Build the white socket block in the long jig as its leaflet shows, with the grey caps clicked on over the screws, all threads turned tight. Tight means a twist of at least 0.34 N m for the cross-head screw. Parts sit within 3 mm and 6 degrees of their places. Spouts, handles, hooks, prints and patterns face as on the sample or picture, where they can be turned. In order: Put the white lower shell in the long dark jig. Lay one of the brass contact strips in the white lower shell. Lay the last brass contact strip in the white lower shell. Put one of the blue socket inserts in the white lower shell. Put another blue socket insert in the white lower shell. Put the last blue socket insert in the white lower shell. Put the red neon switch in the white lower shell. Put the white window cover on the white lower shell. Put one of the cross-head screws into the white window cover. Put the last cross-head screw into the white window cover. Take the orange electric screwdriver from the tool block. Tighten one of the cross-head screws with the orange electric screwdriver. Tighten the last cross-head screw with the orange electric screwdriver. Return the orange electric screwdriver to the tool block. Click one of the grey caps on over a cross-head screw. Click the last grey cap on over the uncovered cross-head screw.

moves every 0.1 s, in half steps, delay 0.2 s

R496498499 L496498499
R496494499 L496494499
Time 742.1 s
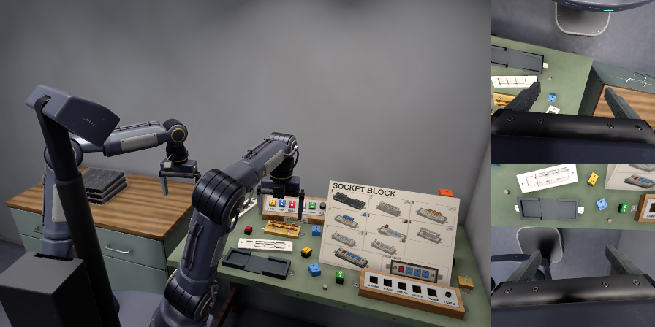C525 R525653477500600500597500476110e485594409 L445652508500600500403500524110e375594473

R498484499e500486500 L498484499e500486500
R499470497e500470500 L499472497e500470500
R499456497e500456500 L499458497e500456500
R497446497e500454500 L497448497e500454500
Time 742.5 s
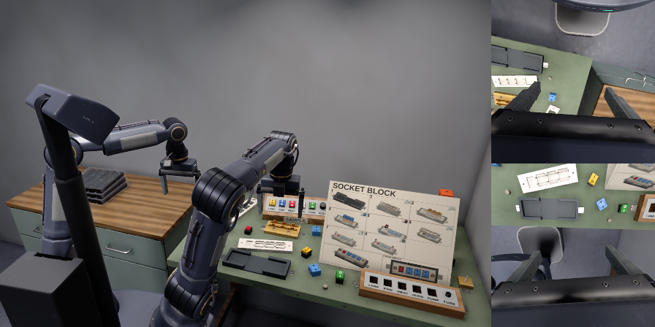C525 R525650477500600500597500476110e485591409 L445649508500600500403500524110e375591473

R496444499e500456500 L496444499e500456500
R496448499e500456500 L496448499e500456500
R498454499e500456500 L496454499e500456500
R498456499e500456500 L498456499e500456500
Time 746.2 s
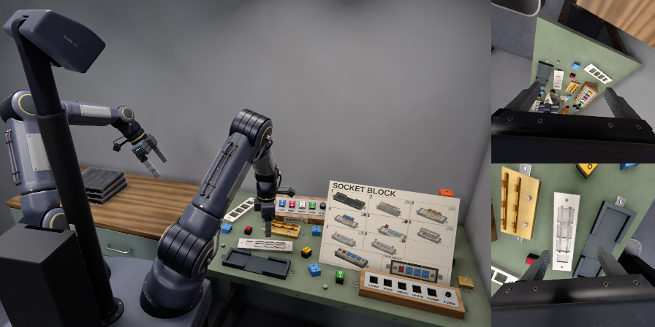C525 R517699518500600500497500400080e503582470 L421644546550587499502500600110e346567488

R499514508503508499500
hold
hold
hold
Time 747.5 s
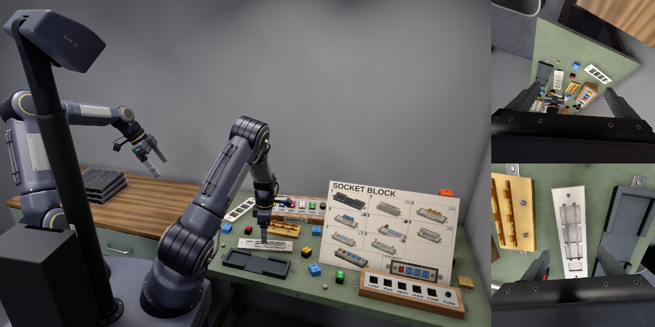C525 R516706522501600500485500401080e502586475 L421643546550587499502500600110e346567488

hold
R499500497
R499512497
R499526497
R500548500e515536521
R500562500e517546528
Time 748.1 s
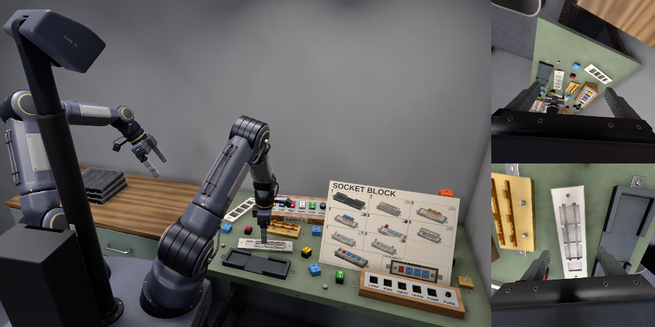C525 R516708522501600500486500401080e503587476 L421643546550587499502500600110e346567488

R501556498
R499536497500500500500
R499516497
hold
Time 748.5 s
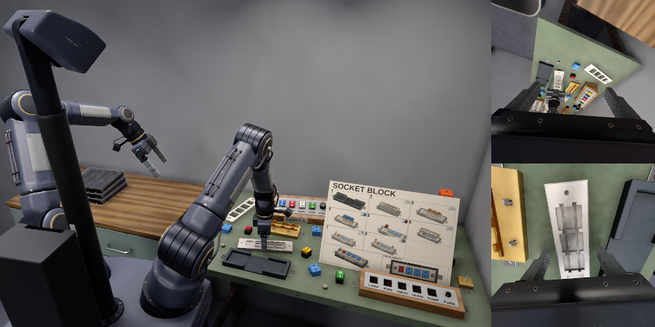C525 R516719522500600500485500401080e505595480 L421643546550587499502500600110e346567487

hold
hold
R498498499500500500471
hold
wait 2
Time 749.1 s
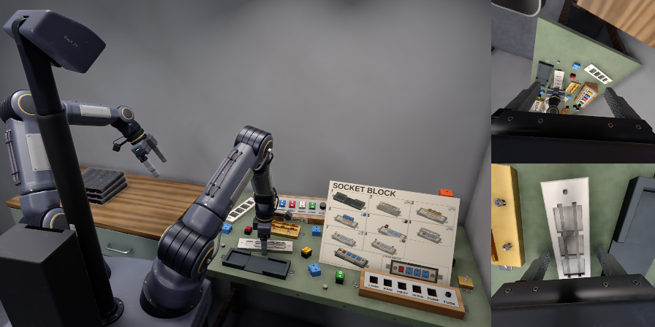C525 R516720522500600500485500401080e505595481 L421643546550587499502500600110e346567487

hold
hold
R501492498
R501478498500500500493
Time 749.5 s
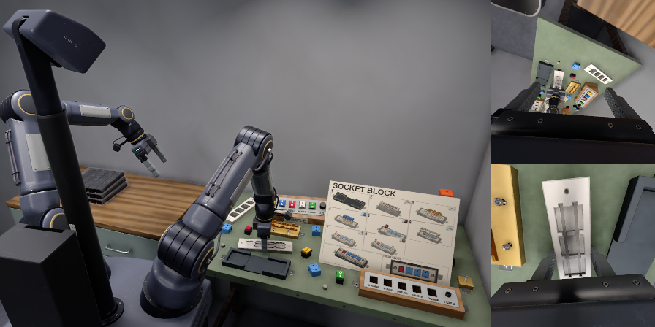C525 R516720522500600500485500401057e505595481 L421643546550587499502500600110e346567487

R500454496500502500504
R495428491500504500500
R487424473500514500500
R475450445500526500500
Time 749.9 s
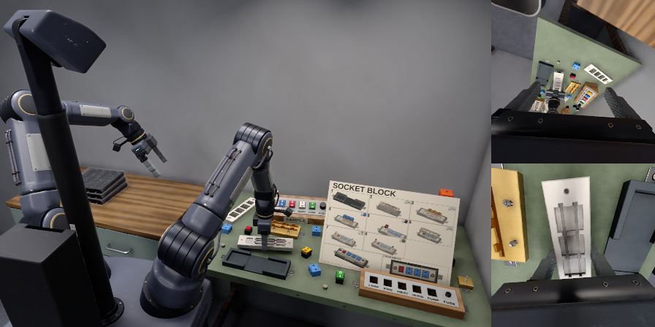C525 R516712521500600500484500401057e504589477 L421643546550587499502500600110e346567487

R472482435500530500500
R479498451500524500500
R486500471500514500500
hold
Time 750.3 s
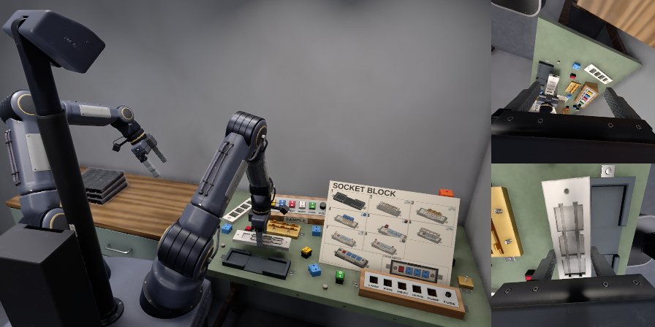C525 R511706511501600500467500406057e500581471 L421643546550587499502500600110e346567488

hold
hold
hold
hold
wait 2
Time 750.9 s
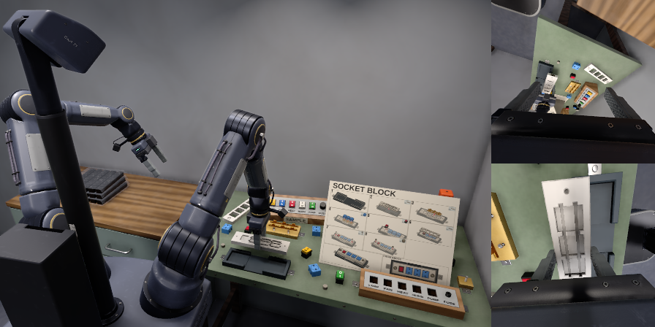C525 R511706510500600500465500406057e499580470 L421643546550587499502500600110e346567488

R496504490
R492510477
R485518462
R483524452
R483530452
R486530460
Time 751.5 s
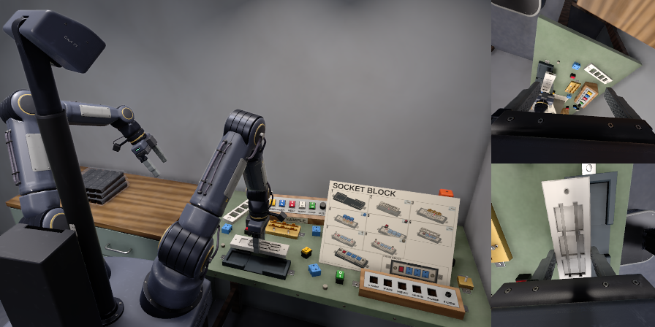C525 R509709505501600500465500406057e499580471 L421643546550587499502500600110e346567488

R491528475
R496524490
R499520497
R500516500
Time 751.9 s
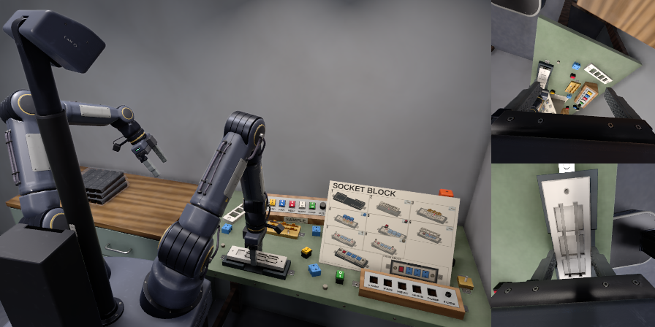C525 R506715498500600500465500406057e500583473 L421643546550587499502500600110e346567488

R498508499
hold
R499500497
hold
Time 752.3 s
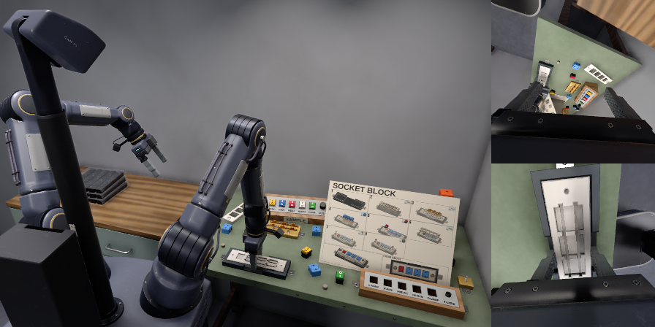C525 R506718498500600500465500406058e500585475 L421643546550587499502500600110e346567488

R501500498500502500511
hold
hold
hold
hold
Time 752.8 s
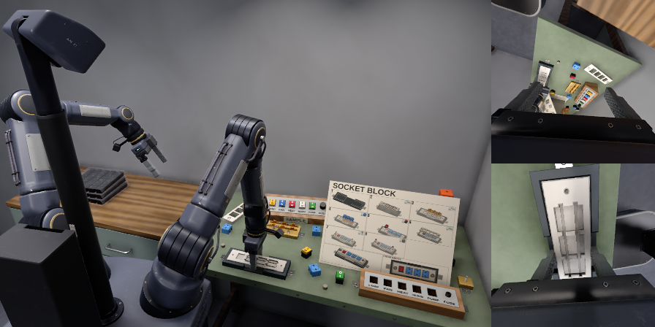C525 R507718498500600500464500407059e500585475 L421643546550587499502500600110e346567488

hold
R498496499
R498488499
R498474499
R499454497
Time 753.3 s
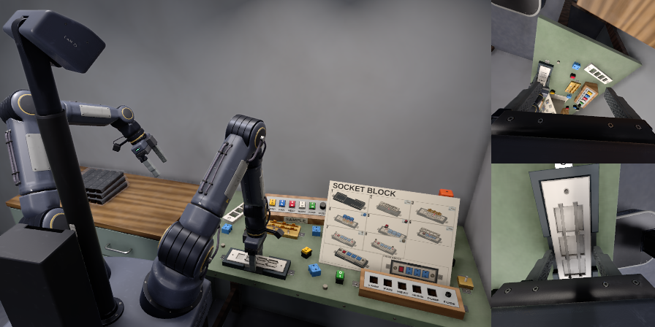C525 R507718498500600500464500407068e500584475 L421643546550587499502500600110e346567488

R499440497
R499446497e499466459
R499464497e503480471
R501482498e501492486
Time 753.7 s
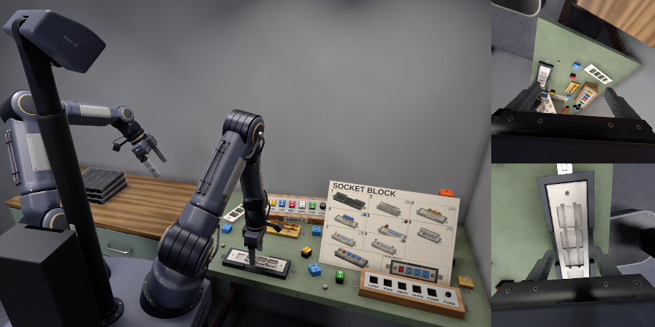C525 R506708498500600500464500407068e498577467 L421643546550587499502500600110e346567488

Re499498497
hold
hold
R505500509500500500460 L486504497
